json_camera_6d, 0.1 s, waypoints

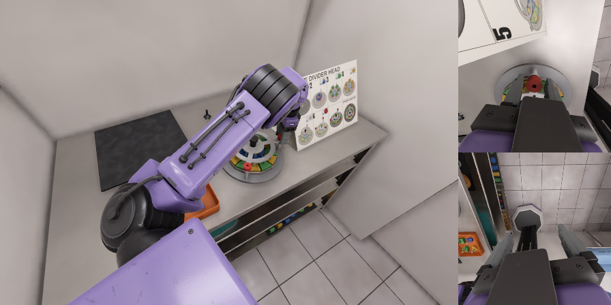R 371 166 178, 0 67 74, 62 59 -53, 94. L 216 -64 781, 0 67 74, 13 74 -66, 44. Base. Head 52 48. Camera 628, 0 -67 -74
{"right": {"position": [0.371, 0.166, 0.178], "rotation": [0.786, -0.459, 0.413, 0.618, 0.585, -0.525], "gripper": 0.094}, "left": {"position": [0.216, -0.064, 0.781], "rotation": [0.991, -0.100, 0.086, 0.132, 0.738, -0.662], "gripper": 0.044}, "base": [0.000, 0.000, 0.000], "head": [0.906, 0.838]}

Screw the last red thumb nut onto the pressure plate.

{"right": {"position": [0.371, 0.165, 0.179], "rotation": [0.787, -0.459, 0.413, 0.617, 0.586, -0.525], "gripper": 0.094}, "left": {"position": [0.215, -0.072, 0.772], "rotation": [0.990, -0.102, 0.092, 0.138, 0.738, -0.660], "gripper": 0.044}, "base": [0.000, 0.000, 0.000], "head": [0.891, 0.834]}
